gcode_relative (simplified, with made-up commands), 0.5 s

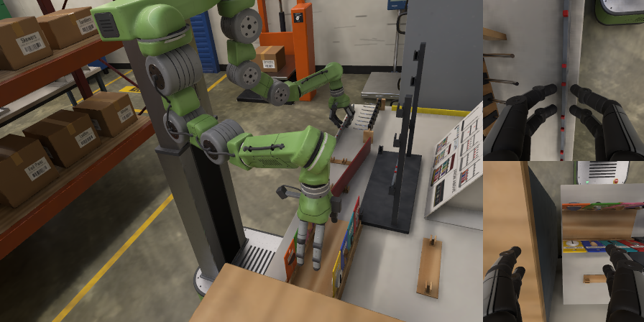R 501 -349 234, 0 0 -100, 0 100 0, 126, tips 18 -74 147, 18 74 147, -18 74 147, -18 -74 147. L 349 537 24, 18 0 -98, -98 2 -18, 20, tips 19 18 147, 18 -18 147, -18 -18 146, -18 18 146. Base. Camera 686 -875 863, -46 69 -56, 88 45 -17

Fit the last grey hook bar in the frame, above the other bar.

T2 G91 G1 X-0.2 Y-0.4 Z-5.5 A0.0 B0.0 C0.0 S8.8
T2 M100 (thumb) 0.0 -6.0 0.0
T2 M100 (index) 0.0 5.9 -0.1
T2 M100 (middle) 0.0 4.9 1.0
T2 M100 (ring) 0.0 -3.7 1.0
